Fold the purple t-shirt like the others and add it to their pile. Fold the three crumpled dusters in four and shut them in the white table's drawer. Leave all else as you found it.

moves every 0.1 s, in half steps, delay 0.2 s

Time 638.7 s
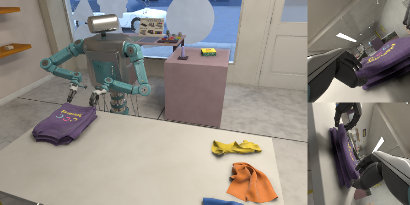C529 R341683608467575443533453418033t515523624i521570625m504571625e282638680 L388683589471575441512564576033t515477624i522429626m504429625e478678632

R484484505507510480500t500499500m500501500 L512486500508502490500t500501500i500499500m500498500
R476478495509514474500 L512480490508504488500
R472476491511514474500t500498500i500501500m500501500 L512476486506504488500t500502500i500499500
R470476491511514474500t500499500m500501500 L513476484508504488500
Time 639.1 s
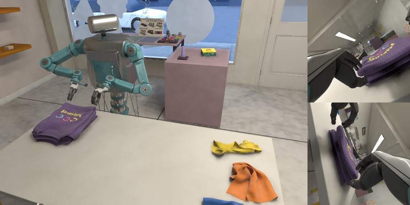C529 R340681611470578446527452416035t515522624i521572625m504572625e280637682 L391681591473578444515561578035t515478624i522428626m504428625e479677632

R468476491509514474500t500498500i500501500m500501500 L513476484508504490500i500498500m500499500
R468476491509514474500t500499500m500501500 L513476484508504490500
R470476491509514474500t500499500i500501500m500501500 L513476482508502488500t500501500m500499500e493486468
R470474487509514474500t500499500m500501500 L513474480508502488500m500499500
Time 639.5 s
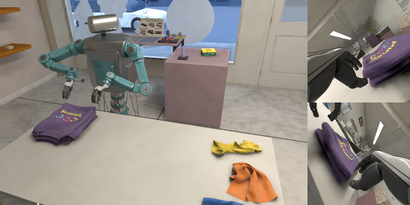C529 R333676609482588455506456411038t515520624i521573625m504573626e276629688 L394676588478584450523554581038t515480624i522427626m504427625e479675626

R469472483511514476500 L513472474508504488500
R471468473515510482500 L513472462514508488500
R473464461520506491500t500499500i500501500m500501500 L516468447520514489500t500501500i499499500
R476458451524504495500 L516462437522516489500
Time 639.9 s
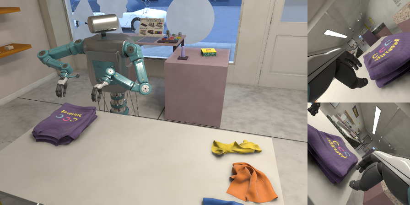C529 R328671607493592462491462408039t515520624i521574625m504574626e274624691 L396671584484588455529548583039t515480624i522426626m504426625e478672620

R478456447526502497500e506450450 L516460431524518489500m500499500
R476456447526502497500 L514462430524518489500
R476456447526502497500 L516462431524518489500t500501500
R478454445526502497500 L514460430524518489500
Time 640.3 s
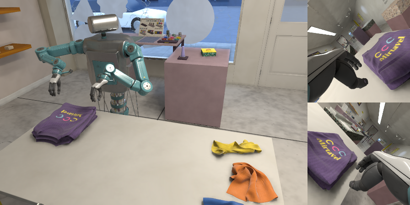C529 R322662597497598481486480403041t515519624i521575625m504575626e275612681 L400663570489596474543529585041t515481624i521425626m504425625e479661606

R478456447524502497500 L514460430524516489500
R485470465516502497500 L510474452516512493500
R494488488 L505490482
R500498500
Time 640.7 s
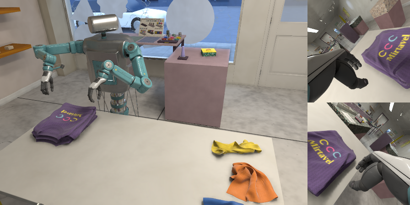C529 R317652586500600499484499401041t515519624i521575625m504575626e278606671 L404655556495600492555510583042t515482624i521425626m504425625e476651597

hold
hold
hold
L495518476500494500500t500499500i500501500m500501500
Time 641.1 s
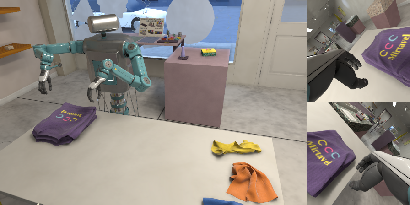C529 R317652586500600500484500401041t515519624i521575625m504575626e279606671 L404655555495600493556509582042t515482624i521425626m504425625e477651597

L490538452502488498500t500498500i500502500m500502500
L486548441502486498500t501495499i500504499m500502499
L484546439500486500500t500498500i500502500m500502500
L486546439500486500500t500496500i500503500m500502500
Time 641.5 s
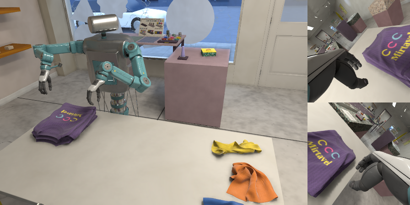C529 R317652586500600500484500401041t515519624i521575625m504575626e279606671 L403658550496600493553508585040t515481624i521426626m504425625e475651597

L486546439500486500500t501490498i500507498m500504499
L486546439500486500500t500501500i500501500m500501500
L486548441500486500500t500494499i500505499m500503499
L486546445500486500500t499503501i501498501m500501500
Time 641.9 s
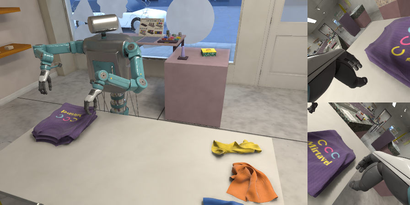C529 R317652586500600500484500401041t515519624i521575625m504575626e279606671 L400670536497600495543506590028t516473623i521432624m504429625e467652596

L486544449500486500500t500496500i500502500
L485540461t501488497i500507498m500504499
L485536475498496500500t500502501i500498501m500500501
L486534486i500496501
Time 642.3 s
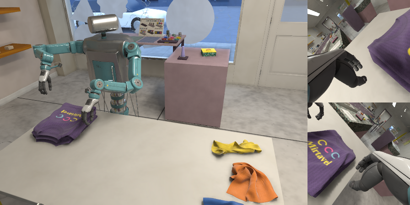C529 R317652586500600500484500401041t515519624i521575625m504575626e279606671 L397678526498600496535505594027t515474624i521432625m504430624e461652595

L486534490
L486534490i500498500
L486532490500500500500
L486528492
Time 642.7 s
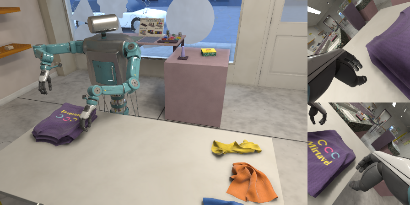C529 R317652586500600500484500401041t515519624i521575625m504575626e279606671 L394686522498600495533505594029t515474624i521431625m504431625e456652595

L486524494
L486518498
L486510502
L484502503
